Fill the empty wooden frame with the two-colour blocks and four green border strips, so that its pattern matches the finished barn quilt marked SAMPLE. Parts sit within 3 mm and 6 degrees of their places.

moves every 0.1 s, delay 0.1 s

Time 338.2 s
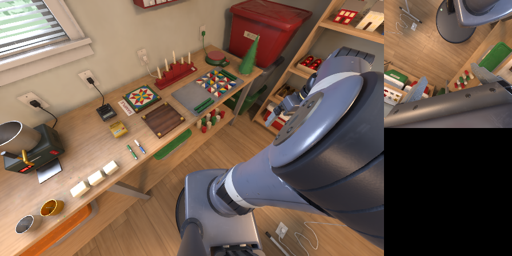C557 R584603320500600499400500494110e530523259

hold
B502498503
B506492510
B512483520
B518475531
B523469540
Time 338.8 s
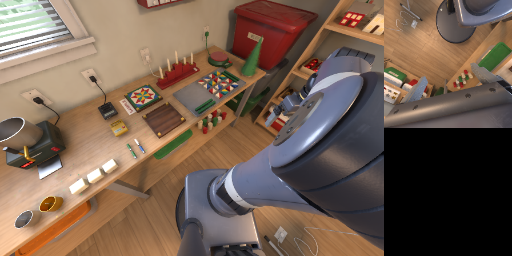C557 R584602321500600499400500494110e529523258

B528463548
B533457556
B536453561
B539450565
B542448569
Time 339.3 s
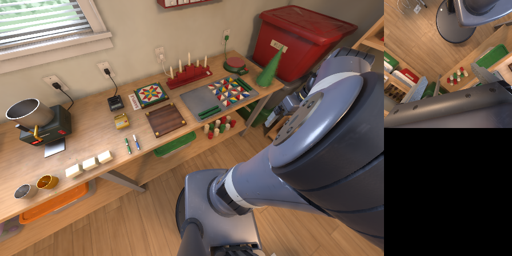C557 R584602321500600499400500494110e530523260

B542447570
B542447570
B541448568
B539451565
B535455559
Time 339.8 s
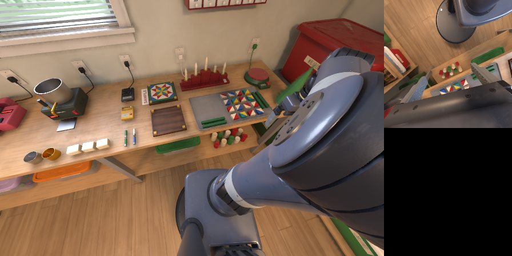C557 R584603320500600499400500494110e530523259

B530460552
B526465544
B521472536
B515480526
B509488516
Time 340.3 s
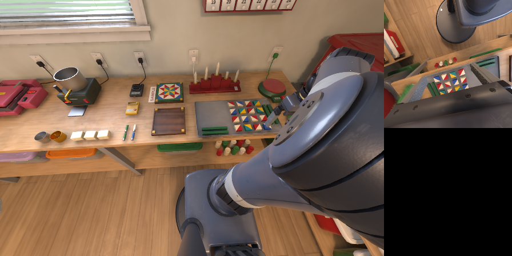C557 R584603320499600499400499494110e530523259

hold
hold
R498500499500500500460 B500500500
R494504504500502500460
R488509509500505500460
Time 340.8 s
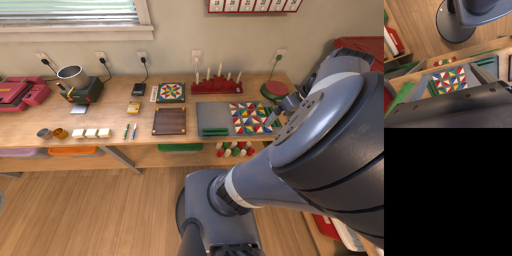C557 R583603321500600499400500495099e530523259

R477516515500515500461
R468522520500526500500
R463526524500533501500
R460528527501537501500
R459529527501537500500
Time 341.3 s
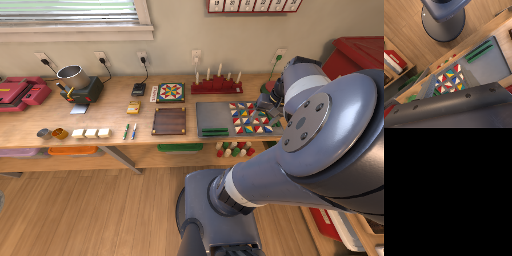C557 R566615332500600499409500542060e534523262

R459529526501537500500
R459530527501538501500
R459530527501538501500
R459530527501537501500
R460530526501536501500
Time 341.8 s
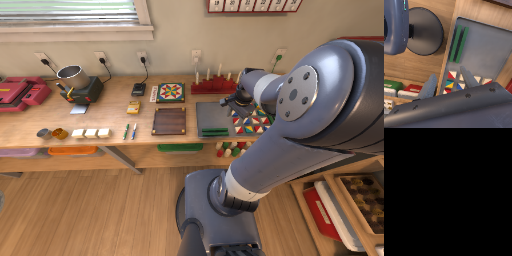C557 R543632346501600499459501591060e536524278

R466527523501531501500
R472523519501524501500
R480516513501514501500
R488510508
R494505503
